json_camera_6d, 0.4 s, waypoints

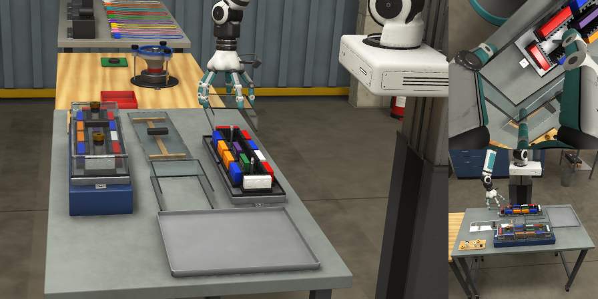R 1 -136 2154, -3 99 17, -99 0 -17, 131, tips 0 -76 147, 93 -30 143, 43 59 147, -43 58 147, -89 -29 145. Base. Camera 1583, 5 -94 -35
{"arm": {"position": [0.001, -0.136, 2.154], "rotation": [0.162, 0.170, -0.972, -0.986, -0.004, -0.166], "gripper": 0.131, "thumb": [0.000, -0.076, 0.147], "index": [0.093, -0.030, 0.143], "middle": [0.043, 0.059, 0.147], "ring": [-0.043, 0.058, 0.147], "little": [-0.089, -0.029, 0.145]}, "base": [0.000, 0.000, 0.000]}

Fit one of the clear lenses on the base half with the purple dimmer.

{"arm": {"position": [0.009, -0.092, 2.073], "rotation": [0.208, 0.153, -0.966, -0.977, -0.009, -0.212], "gripper": 0.117, "thumb": [0.000, -0.058, 0.148], "index": [0.091, -0.029, 0.144], "middle": [0.039, 0.046, 0.148], "ring": [-0.037, 0.044, 0.148], "little": [-0.089, -0.029, 0.145]}, "base": [0.000, 0.000, 0.000]}
